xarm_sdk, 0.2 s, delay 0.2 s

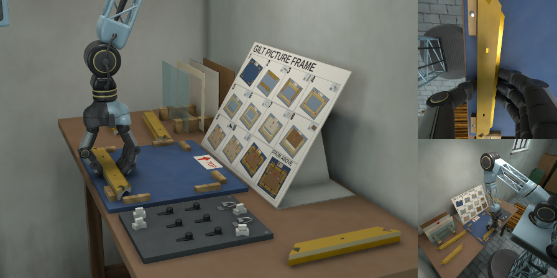R 396 0 25, 2 -1 -100, 100 -8 2, 36, tips 0 -31 175, 30 29 178, 0 29 178, -30 29 178. Base. Camera 26 -1308 538, 42 85 -31, 90 -45 0
arm.set_servo_cartesian([396.2, -0.4, 25.1, 179.0, 0.3, 85.3])
arm.set_gripper_position(202)
arm.move_thumb(0.0, -30.6, 175.2)
arm.move_index(30.3, 28.9, 178.1)
arm.move_middle(0.0, 28.8, 178.0)
arm.move_ring(-30.3, 28.7, 178.1)
base.move(0.0, 0.0, 0.0)

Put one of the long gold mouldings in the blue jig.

arm.set_servo_cartesian([395.0, -1.0, 23.4, 178.9, 0.2, 85.2])
arm.set_gripper_position(212)
arm.move_thumb(0.0, -32.0, 175.4)
arm.move_index(30.3, 29.8, 177.9)
arm.move_middle(0.0, 29.8, 177.8)
arm.move_ring(-30.3, 29.7, 177.9)
